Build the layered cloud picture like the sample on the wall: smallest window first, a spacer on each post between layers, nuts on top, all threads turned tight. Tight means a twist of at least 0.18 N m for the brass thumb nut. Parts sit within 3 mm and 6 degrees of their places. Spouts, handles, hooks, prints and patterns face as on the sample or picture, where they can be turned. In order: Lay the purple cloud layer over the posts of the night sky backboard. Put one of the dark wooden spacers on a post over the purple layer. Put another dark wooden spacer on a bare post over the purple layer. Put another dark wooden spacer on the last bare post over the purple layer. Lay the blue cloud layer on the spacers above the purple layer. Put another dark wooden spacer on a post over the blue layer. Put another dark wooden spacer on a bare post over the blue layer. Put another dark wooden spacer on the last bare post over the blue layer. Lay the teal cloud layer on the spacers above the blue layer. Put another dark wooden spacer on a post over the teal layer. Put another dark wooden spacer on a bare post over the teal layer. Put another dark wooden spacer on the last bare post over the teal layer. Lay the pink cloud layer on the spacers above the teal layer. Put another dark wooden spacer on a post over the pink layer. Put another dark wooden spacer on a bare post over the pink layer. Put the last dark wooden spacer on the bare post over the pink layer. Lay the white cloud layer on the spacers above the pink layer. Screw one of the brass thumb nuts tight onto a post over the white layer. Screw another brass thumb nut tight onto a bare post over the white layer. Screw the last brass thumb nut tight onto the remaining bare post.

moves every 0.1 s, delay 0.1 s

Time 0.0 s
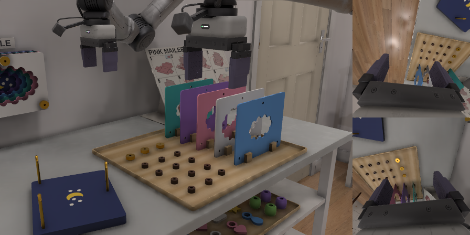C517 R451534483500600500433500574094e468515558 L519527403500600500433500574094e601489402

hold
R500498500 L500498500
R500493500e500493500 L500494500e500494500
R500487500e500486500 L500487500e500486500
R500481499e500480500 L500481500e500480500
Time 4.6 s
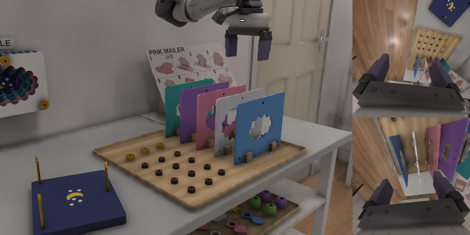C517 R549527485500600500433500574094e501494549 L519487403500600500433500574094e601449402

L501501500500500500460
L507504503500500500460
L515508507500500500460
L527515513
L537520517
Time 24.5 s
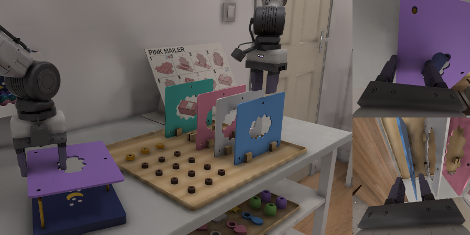C517 R561549480500600500432500574034e580473554 L436573409500600500592500539062e410467360

L500506500
L500505500
L501503500
hold
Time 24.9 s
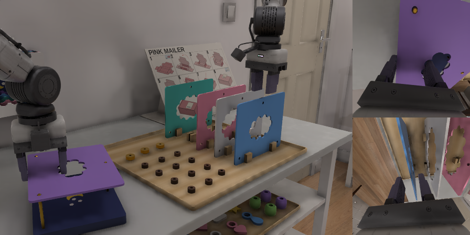C517 R561549480500600500432500574034e580473554 L436576409500600500592500539062e411469361

L500500500
hold
L500501500
L500507500
L500515500
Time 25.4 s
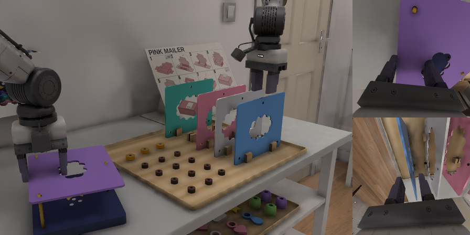C517 R561549480500600500432500574034e580473554 L436577409500600500592500539062e411469361

L500522500
L500524500
L500524500
L500522500500500500511
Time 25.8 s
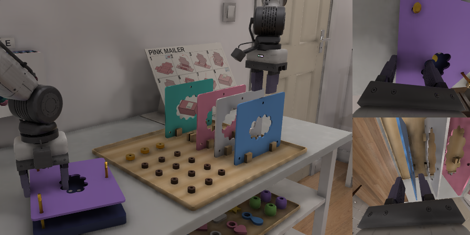C517 R561549480500600500432500574034e580473554 L436586409500600500592500539062e414474364

L500515500
L500507500
hold
L500500500
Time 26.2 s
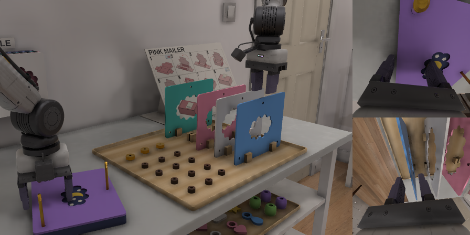C517 R561549480500600500432500574034e580473554 L436591410500600500592500539073e416478367

hold
L500500500
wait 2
L500493500
L500483500
L500470499e488483488
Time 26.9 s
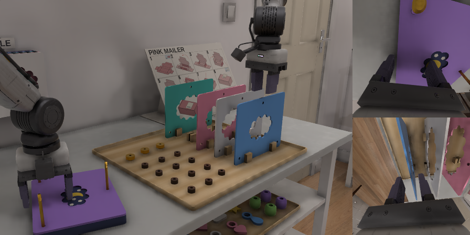C517 R562549480500600500432500574034e580473554 L436589410500600500592500539073e416477367

L501461501500500500460
L506457505
L514459510
L528474519
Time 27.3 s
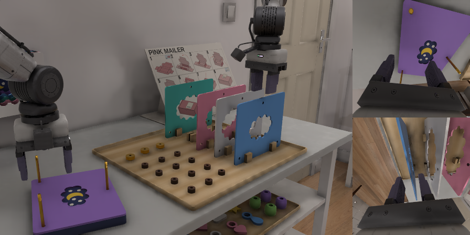C517 R561549480500600500432500574034e580473554 L437573411500600500592500539072e411469361

L539490527
L546499533e521530518
L546500532
L544500531
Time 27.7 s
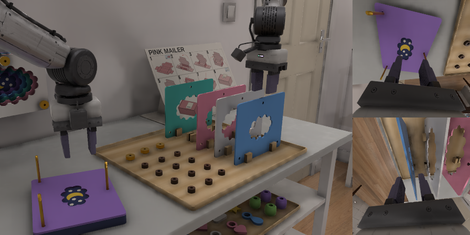C517 R562549480500600500432500574034e580473554 L453569422500600500592500539037e417475363

L545500531
L545504531
L544510531e531527529
L541519528
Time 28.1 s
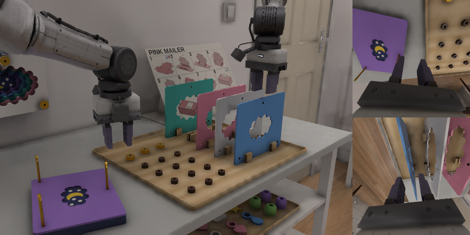C517 R561549480500600500432500574034e580473554 L472570435500600500592500539033e429487372

L537526526
L533530522
L528529519
L520522514
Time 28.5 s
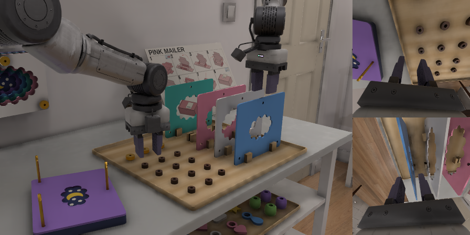C517 R562549480500600500432500574034e580473554 L488582446500600500592500539033e445498388

L513514509
L506507503
L501502501
hold
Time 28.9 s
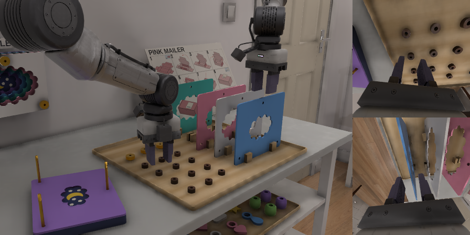C517 R562549480500600500432500574034e580473554 L492586449500600500592500539033e449499392

hold
L500505500
L499511500
L499516501
